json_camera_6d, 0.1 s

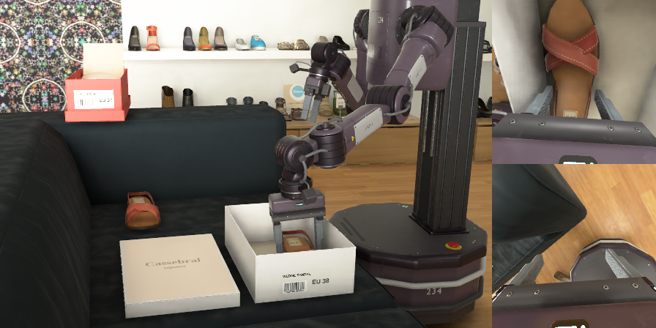R 199 -147 1927, -23 97 6, 32 2 95, 110. L 113 179 1301, 7 96 27, -99 11 -12, 74. Camera 537, 1 -97 -25
{"right": {"position": [0.199, -0.147, 1.927], "rotation": [-0.920, -0.235, 0.313, 0.318, 0.020, 0.948], "gripper": 0.110}, "left": {"position": [0.113, 0.179, 1.301], "rotation": [0.146, 0.261, -0.954, -0.987, 0.110, -0.121], "gripper": 0.074}}

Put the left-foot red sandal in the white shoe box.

{"right": {"position": [0.199, -0.148, 1.927], "rotation": [-0.920, -0.234, 0.314, 0.318, 0.021, 0.948], "gripper": 0.110}, "left": {"position": [0.111, 0.142, 1.290], "rotation": [0.145, 0.262, -0.954, -0.987, 0.110, -0.120], "gripper": 0.074}}
